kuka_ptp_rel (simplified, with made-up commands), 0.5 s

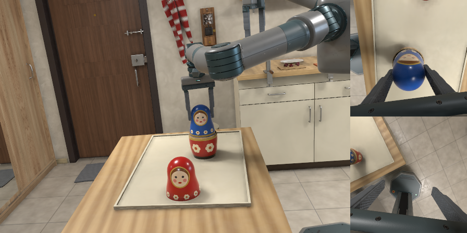R joints 111 15 -79 111 -65 97 -81, 442 12 1311, 0 0 -100, 0 -100 0, 128. L joints 62 75 -67 119 -98 90 -3, 473 439 1040, 0 0 -100, 72 69 0, 81. Torso joints 843. Base. Camera -365 1520 1461, 64 -71 -29, -76 -64 -11

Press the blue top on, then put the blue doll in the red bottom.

L: PTP_REL {A1 -1.12, A2 -0.16, A3 -0.46, A4 -0.45, A5 -1.04, A6 -1.24, A7 -0.22}
L: GRIP(70.8)
